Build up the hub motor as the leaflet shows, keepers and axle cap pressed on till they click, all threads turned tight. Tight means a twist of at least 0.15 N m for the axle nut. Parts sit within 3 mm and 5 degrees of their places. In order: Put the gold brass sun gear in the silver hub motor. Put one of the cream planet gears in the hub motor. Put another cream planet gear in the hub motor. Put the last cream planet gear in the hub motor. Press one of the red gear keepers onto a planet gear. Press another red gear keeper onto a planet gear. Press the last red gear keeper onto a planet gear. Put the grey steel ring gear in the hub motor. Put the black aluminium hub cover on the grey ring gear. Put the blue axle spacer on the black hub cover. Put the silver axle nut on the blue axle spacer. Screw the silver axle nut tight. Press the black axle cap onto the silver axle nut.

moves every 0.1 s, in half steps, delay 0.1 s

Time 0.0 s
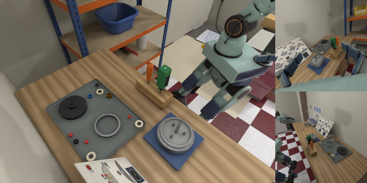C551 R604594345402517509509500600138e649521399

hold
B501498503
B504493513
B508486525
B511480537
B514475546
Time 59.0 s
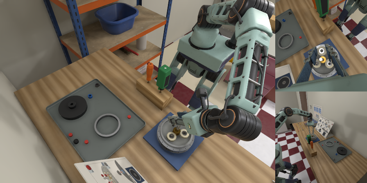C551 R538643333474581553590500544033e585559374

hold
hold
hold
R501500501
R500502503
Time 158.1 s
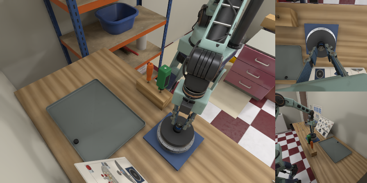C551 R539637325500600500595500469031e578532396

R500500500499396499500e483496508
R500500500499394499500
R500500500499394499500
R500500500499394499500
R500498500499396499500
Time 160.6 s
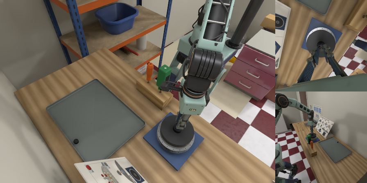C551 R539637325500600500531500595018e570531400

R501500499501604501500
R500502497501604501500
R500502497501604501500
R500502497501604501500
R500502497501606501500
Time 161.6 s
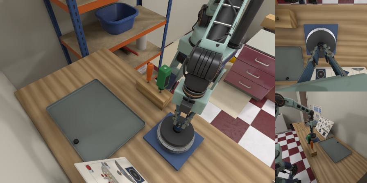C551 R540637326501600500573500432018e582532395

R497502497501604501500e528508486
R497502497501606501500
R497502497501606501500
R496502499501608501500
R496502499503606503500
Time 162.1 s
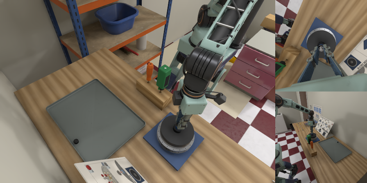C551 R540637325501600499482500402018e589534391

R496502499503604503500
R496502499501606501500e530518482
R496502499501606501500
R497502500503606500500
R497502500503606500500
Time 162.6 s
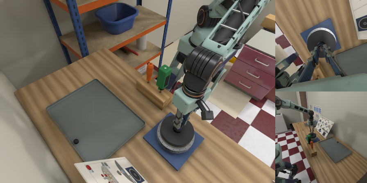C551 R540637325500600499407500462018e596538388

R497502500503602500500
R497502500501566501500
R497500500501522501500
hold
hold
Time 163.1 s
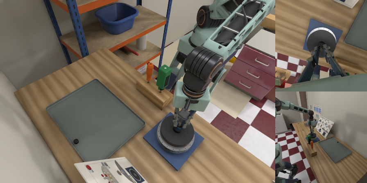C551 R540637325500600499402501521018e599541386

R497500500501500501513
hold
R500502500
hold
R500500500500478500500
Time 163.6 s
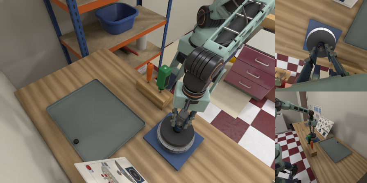C551 R539637325500600500402500521031e599541385

R500500500499436499500
R500500500499406499500
R501500501499396499500e482486513
R500500500497396500500
R500500500499396501500
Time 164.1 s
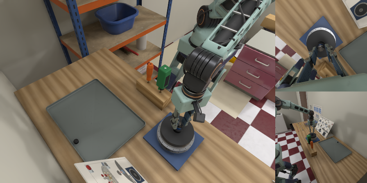C551 R540637325500600500413500451031e594537388

R500500500500396500500
R500500500499396499500
R500500500499394499500
R500498503499394499500
R501498499499394499500
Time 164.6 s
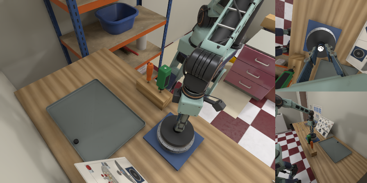C551 R539637325500600500494500400031e587534392

R500500500499394499500
R500502500499394499500e483494508
R500500500499396499500
R503500500499396501500
R500500500499394501500
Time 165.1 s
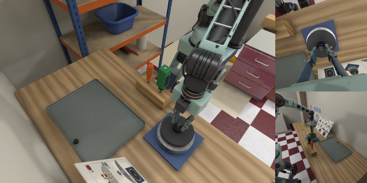C551 R539637325500600500581500442031e581532395

R500500500499396499500
R500500500499396499500
R500498500500396500500
R500498500500396500500
R500500500499396499500
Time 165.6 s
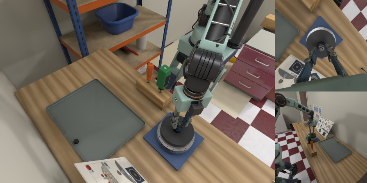C551 R540637325500600500593500537031e574531398

R500500500499394499500
R500500500500394500500e482502507
R500500500500394500500
R501502501499396499500
R499500501499396499500
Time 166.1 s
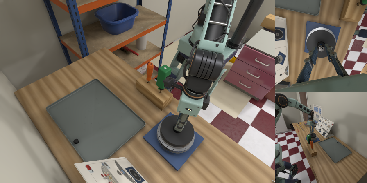C551 R539637325499600500518500598031e568531401

R500500500500414500500
R501500499500458500500
hold
hold
R500500500500500500469
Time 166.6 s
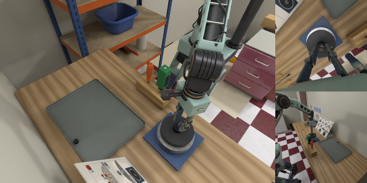C551 R539637325500600500469500595031e565531402

hold
hold
hold
hold
hold
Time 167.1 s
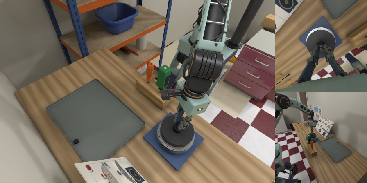C551 R539637325500600500469500595018e565531402

R500500500500506500500
R500500500500542500500
R500500500500582500500
R500500500501602501500
R500500500501604501500e528500486
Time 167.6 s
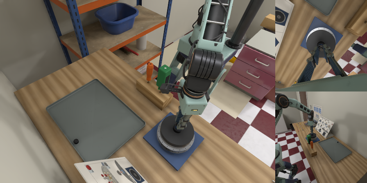C551 R539637325500600500521500598018e568531401

R501500499500604500500
R501500499501604501500
R500500497503606500500
R500500497501604501500
R500500497501606501500
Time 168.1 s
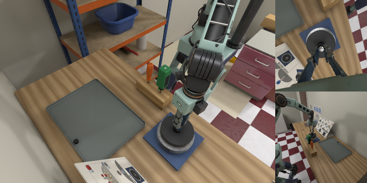C551 R539637326500600500593500536018e575531398

R500500497500606500500e527504487
R499500499500604500500
R499500499501606501500
R497500497501606501500
R497500497501608501500
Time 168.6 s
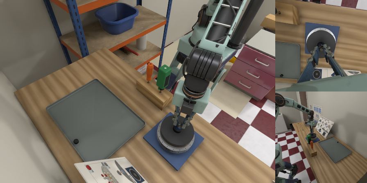C551 R540637326501600500580499440018e581532395

R497500497501606501500
R497500497501604501500
R497500497503606503500e531510483
R497500497503606503500
R496502499503604503500
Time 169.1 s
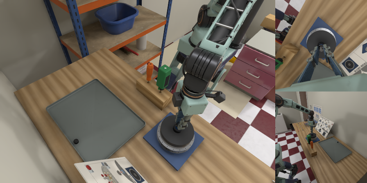C551 R540637325501600500492500400018e588534392

R496502499501606501500
R496502499501608501500
R496502499503604503500
R496502499503606503500e531520483
R497502500501608501500
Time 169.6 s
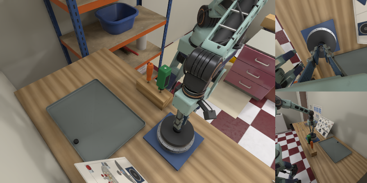C551 R540637325501600500412500453018e595538388

R497500500501606501500
R497500500503600500500
R497500500503564500500
R497500500501524501500
hold
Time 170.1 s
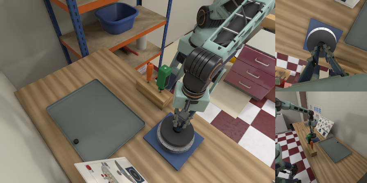C551 R540637325501600500402501521018e599541386

hold
R497500500501500501513
hold
hold
hold
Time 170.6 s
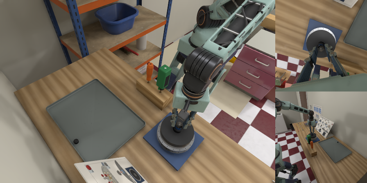C551 R539637325500600500402500521031e599541385

R500502500500480500500
R500502500499438499500
R500500500497406500500e483484511
R501498501497396500500
R503500500500394500500
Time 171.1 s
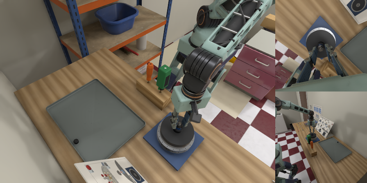C551 R539637325500600500408500460031e595538388

R500500500500396500500
R500500500499396499500
R500500500499396499500
R500498500499396499500
R500498500499394499500
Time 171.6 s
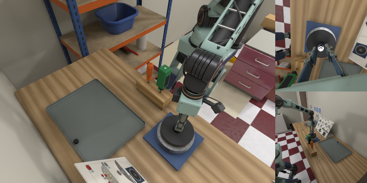C551 R539637325500600500484500401031e588535391

R500500500497396500500e482492510
R500500500497394500500
R503500500500394500500
R500500500500396500500
R500500500499394499500
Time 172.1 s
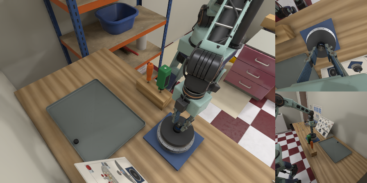C551 R539637325500600500575500434031e582532395

R500500500499394499500
R500500500500394500500
R500500500500394500500
R500500500499396499500
R500500500499394499500e482498510
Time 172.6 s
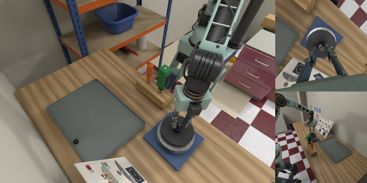C551 R539637325500600500596500527031e575531398

R500500500499394499500
R501500501500394500500
R499498501500394500500
R500500500499394499500
R500500500499396499500
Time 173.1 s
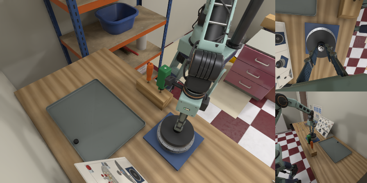C551 R539637325500600500527500596031e569531401

R500500500500396500500
R500500500500414500500
R500500500500456500500
hold
hold
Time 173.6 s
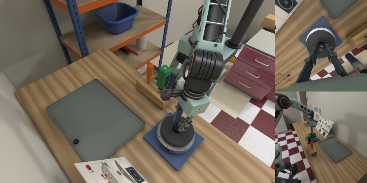C551 R539637325499600500469500595031e565532402

hold
R500500500500500500469
hold
hold
hold
hold
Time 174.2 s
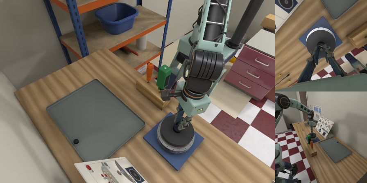C551 R539637325499600500469500595019e565532402

hold
R500500500500522500500
R500500500500562500500e520498492
R500500500500594500500
R500500500500604500500
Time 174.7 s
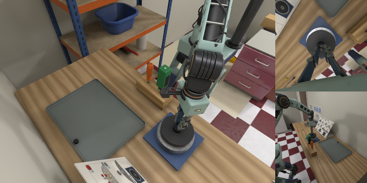C551 R539637325500600500500500600018e568531401

R501500499501604501500
R501500499501606501500
R501500499501604501500
R500502497501606501500
R500502497500604500500
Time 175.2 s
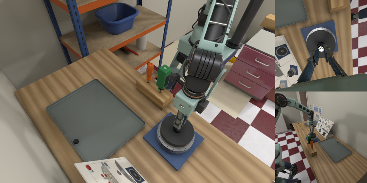C551 R539637326500600500584500554018e574531398

R500502497500606500500
R500502497501606501500e530504484
R500502497501604501500
R497502497501604501500
R497502497501606501500
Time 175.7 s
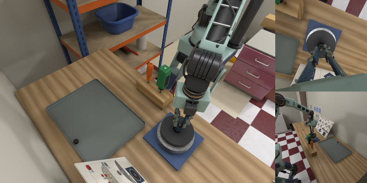C551 R540637326500600500591500458018e581532395

R497502497501604501500
R497502497501604501500
R497502497501604501500
R497502497501606501500e531512486
R496502499501600501500
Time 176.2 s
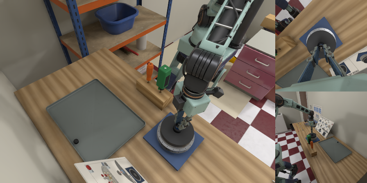C551 R540637326501600500514500401018e587534392

R496502499503582503500
R496502499503568503500
R496502499501556501500
R496502499501546501500
R496502499501534501500
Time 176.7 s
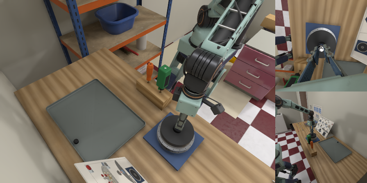C551 R540637325501600500449500414018e591536390

R497500500500522500500
hold
hold
R497500500500502503513
hold
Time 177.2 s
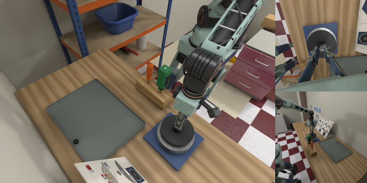C551 R540637325501600500439500421018e592536390

R497500500500502500500
R500502500
R500498500
R500472500
R494446500500502500500
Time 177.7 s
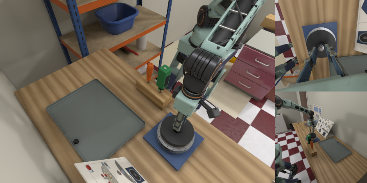C551 R539637325500600500438500422031e592536390

R466444500496514496500
R434462501492528492505
R417486501489534489500
R421504500487534487500
R426514500487534490500
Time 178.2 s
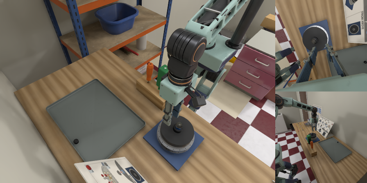C551 R525627326506600493423500436036e581536391

R428516501486534492500
R432516500487534493500
R432516500486534494500
R434516499484534496500
R435514500484534496500
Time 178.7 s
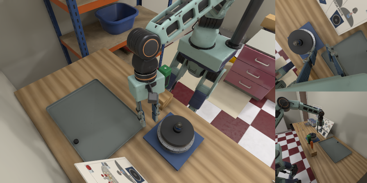C551 R506631326509597478407500464036e568540391

R436514501484534496500e473510501
R438514500483534497500
R438514500484534499500
R436512501484534501500
R435514500484536501500
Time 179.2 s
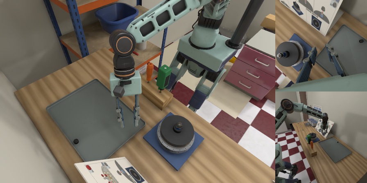C551 R488635326502592461400501496036e561543392

R438514500484534501500
R436514501483534503500
R435514503484536504500
R436514501486534506500
R432514500484534507500
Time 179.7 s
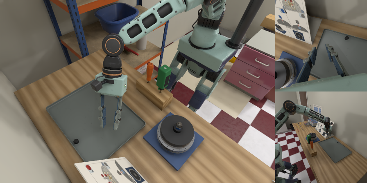C551 R470639327486585450404501528036e556546393

R431516501484534507500
R429520503486536508500
R429522500487534510500
R425528499487534510500e484534484
R426538497487534510500
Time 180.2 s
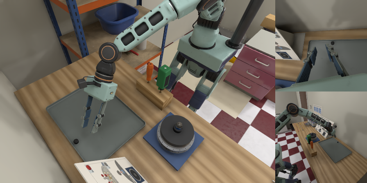C551 R451644327463577447418500557036e550552391

R435548494489532511500
R455550494493524510500
R479542493496514507500
R493526493
hold
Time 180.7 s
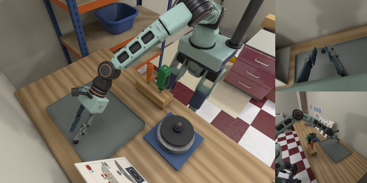C551 R439656326447570451433500574036e546562388

hold
R501498499500500500500
hold
R500500500
R500502500
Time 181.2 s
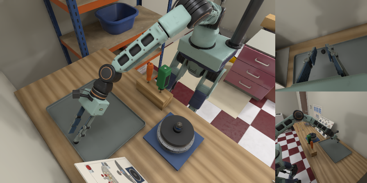C551 R439657326447569451433500574036e546562388

R493512496
R489526492
R489536492
R492538494
R496532499
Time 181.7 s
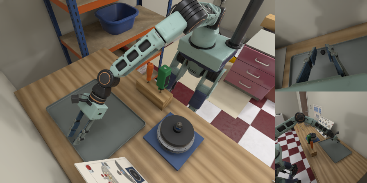C551 R436664324447570452433500574036e543568387

R500522500
hold
R500502500
hold
R500500500500500500464
hold
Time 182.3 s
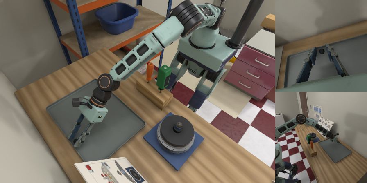C551 R436667324447569451433500574036e542570387

R500500500
hold
hold
hold
hold
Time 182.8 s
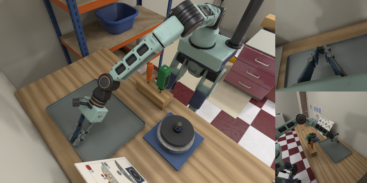C551 R436667324447569451433500574019e542570387

hold
R501472501e513484499
R507442501e524466499
R530424501500502500500
R552424501500506500500
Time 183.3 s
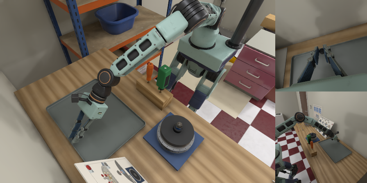C551 R439656324446569451433500574019e547562387

R576436500501508499500
R592454501501510499500
R600464504501510499500e582434506
R600472504501510499500
R603476504503510500500
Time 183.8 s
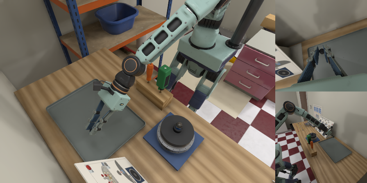C551 R463642324443569456440501580019e567543389

R605478506503510500500
R605476506501512499500
R602478506501512499500
R605478506501510499500
R605478506503510500500
